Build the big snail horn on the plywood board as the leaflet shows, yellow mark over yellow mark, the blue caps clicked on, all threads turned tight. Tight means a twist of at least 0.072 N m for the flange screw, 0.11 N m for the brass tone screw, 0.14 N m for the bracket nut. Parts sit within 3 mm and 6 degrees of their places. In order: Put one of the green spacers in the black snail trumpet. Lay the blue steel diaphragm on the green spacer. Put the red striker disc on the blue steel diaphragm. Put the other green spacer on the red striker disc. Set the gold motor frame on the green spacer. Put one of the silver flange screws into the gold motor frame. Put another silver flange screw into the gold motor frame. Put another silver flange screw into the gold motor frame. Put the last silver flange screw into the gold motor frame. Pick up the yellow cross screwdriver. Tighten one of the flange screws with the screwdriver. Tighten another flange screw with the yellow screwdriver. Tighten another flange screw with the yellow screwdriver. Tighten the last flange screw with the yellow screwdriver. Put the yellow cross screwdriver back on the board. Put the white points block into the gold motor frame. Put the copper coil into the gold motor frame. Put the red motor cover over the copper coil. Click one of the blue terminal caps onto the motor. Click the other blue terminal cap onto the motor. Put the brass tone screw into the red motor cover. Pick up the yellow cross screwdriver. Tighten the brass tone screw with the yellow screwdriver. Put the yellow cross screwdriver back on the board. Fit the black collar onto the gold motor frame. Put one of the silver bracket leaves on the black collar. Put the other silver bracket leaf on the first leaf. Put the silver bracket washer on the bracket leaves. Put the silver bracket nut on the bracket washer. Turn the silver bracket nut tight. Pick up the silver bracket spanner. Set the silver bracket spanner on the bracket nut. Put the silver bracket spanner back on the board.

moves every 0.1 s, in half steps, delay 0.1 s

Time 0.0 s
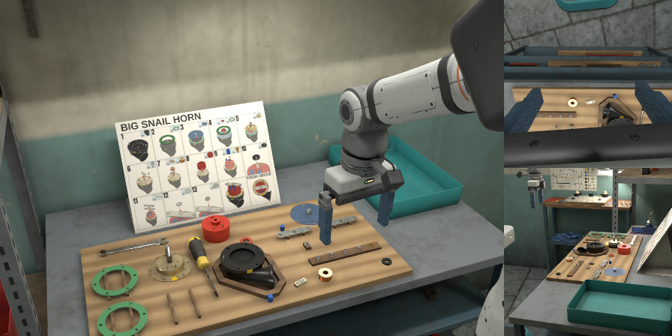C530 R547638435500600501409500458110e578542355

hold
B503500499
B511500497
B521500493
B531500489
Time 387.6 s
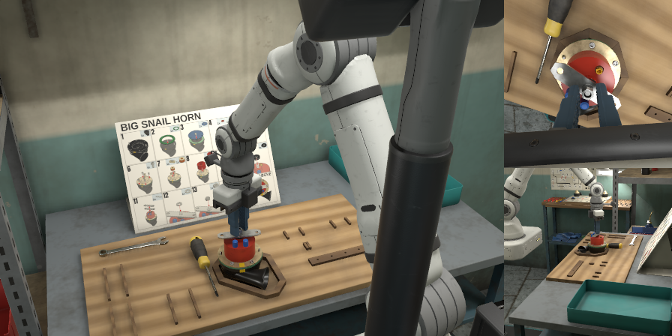C530 R495680492500600500566500575019e533557436

hold
hold
hold
R500498500500452500500
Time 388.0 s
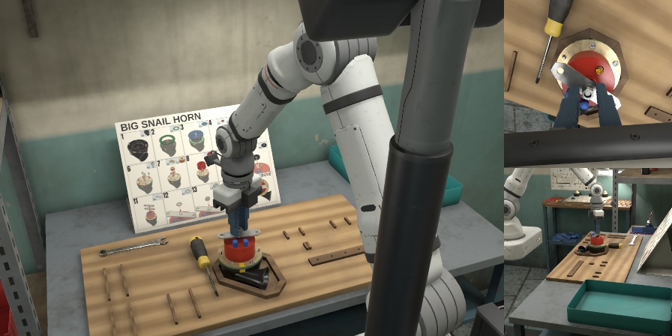C530 R495679492500600500566500575019e533557436

R499496502500404500500
R499496502500376500500
R500498500500374500500
R501500498499374502500
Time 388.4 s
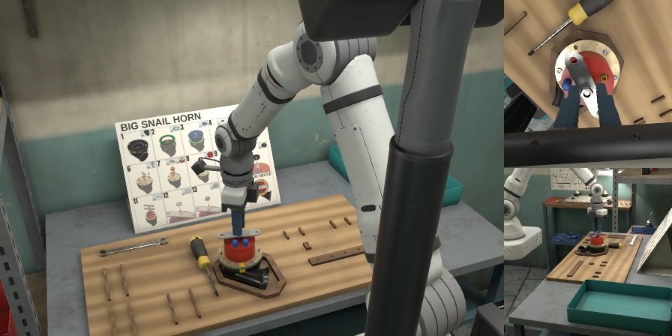C530 R494679492500600500508500600019e533557436

R501500498499376502500
R500500500499376502500
R500498500500376500500
R500500500500374500500
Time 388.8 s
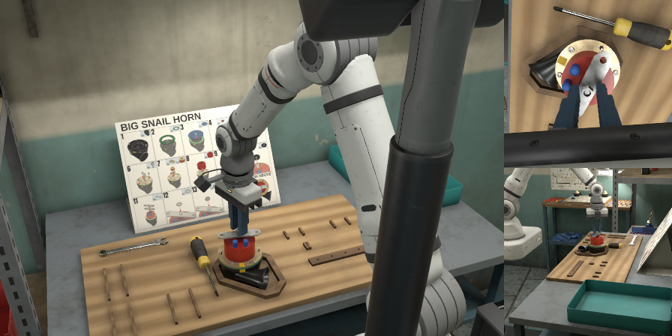C530 R494679492500600500429500570019e533557436

R500500500500374500500
R500500500499374502500
R500500500499376502500
R501500498500376500500
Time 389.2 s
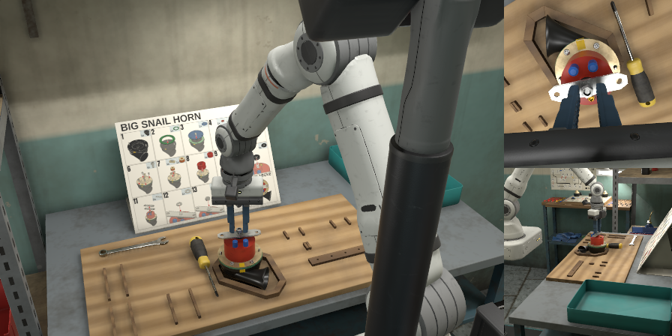C530 R494679492500600500400500490019e533557436

R501500498500374500500
R500498500500374500500
R502498501499376502500
R500500500500376500500
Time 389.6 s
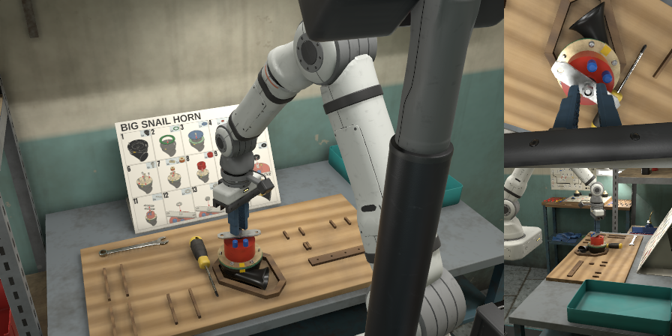C530 R494679492500600500443500418019e533557436

R500500500500374500500
R498500499500374500500
R500500500499376502500
R500500500499376502500
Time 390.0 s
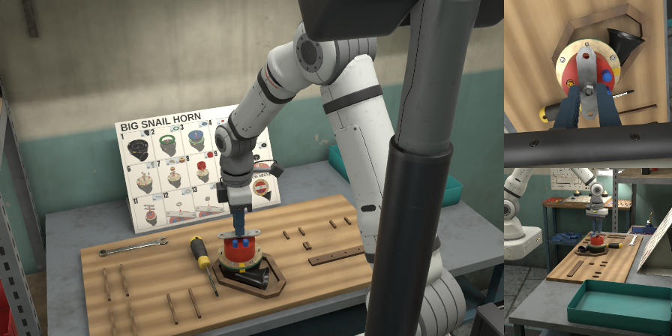C530 R494679492500600500527500404019e533557436

R502500501501374503500
R500500500502374501500
R501500498500382500481
R500498500500424500500
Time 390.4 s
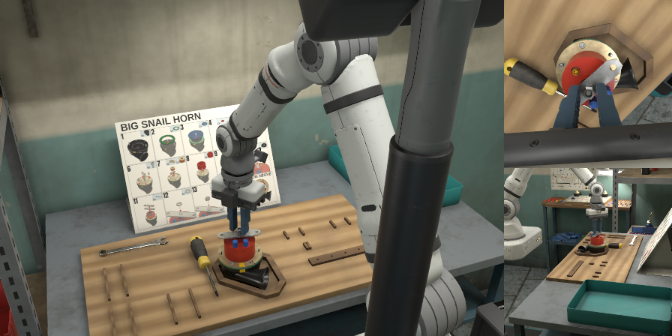C530 R495679492500600500591500458019e533557436

R500498500500468500500
hold
R500500500500508500500
R500500500500550500500
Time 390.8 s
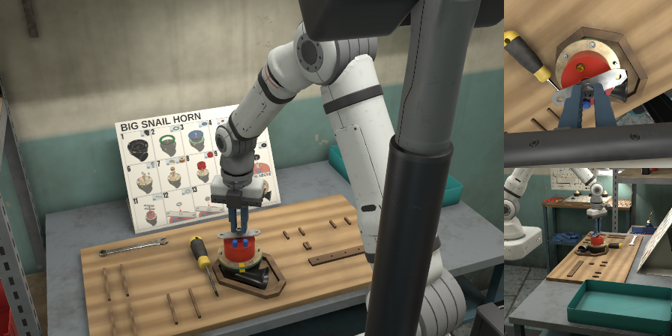C530 R494679492500600500598500481012e533557436

R500500500500594500500
R500500500500620500500
R500500500500624500500
R500500500501624498500
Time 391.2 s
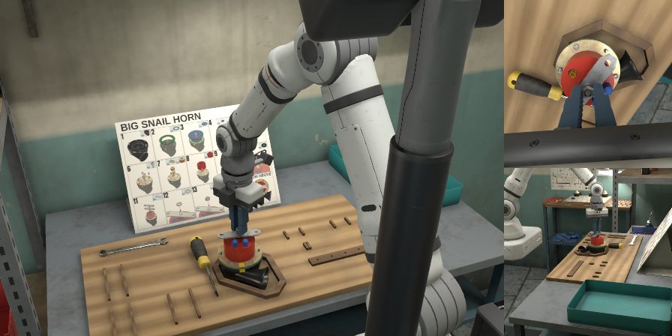C530 R495679492500600500567500426012e533557436

R500500500501624498500
R500500500500626500500
R500500500500626500500
R499500502500626500500
